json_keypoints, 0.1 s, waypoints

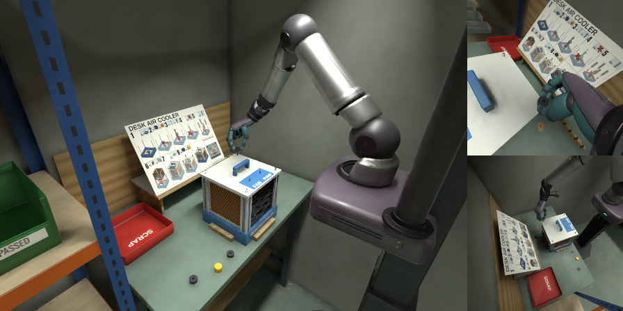R 572 -93 276, -10 18 -98, 87 49 0, 19, tips 15 30 124, 23 62 125, 6 64 125, -10 43 56, -22 42 50. Base. Camera -22 684 735, 55 -70 -46, -78 -62 1
{"arm": {"points": [584.2, -114.6, 393.1, 554.9, -102.5, 275.8, 588.5, -83.4, 275.7], "thumb": [15.1, 29.7, 124.1], "index": [23.4, 62.3, 125.2], "middle": [6.1, 64.4, 125.1], "ring": [-9.7, 42.7, 55.8], "little": [-22.1, 42.0, 50.5]}, "base": [0.0, 0.0, 0.000]}

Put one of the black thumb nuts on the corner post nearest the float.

{"arm": {"points": [583.7, -113.7, 390.3, 560.9, -97.9, 273.0, 581.5, -86.2, 272.9], "thumb": [17.0, 47.0, 118.7], "index": [22.9, 54.9, 122.8], "middle": [5.9, 55.7, 121.6], "ring": [-9.9, 41.7, 57.0], "little": [-21.6, 41.6, 50.7]}, "base": [0.1, -0.2, 0.000]}
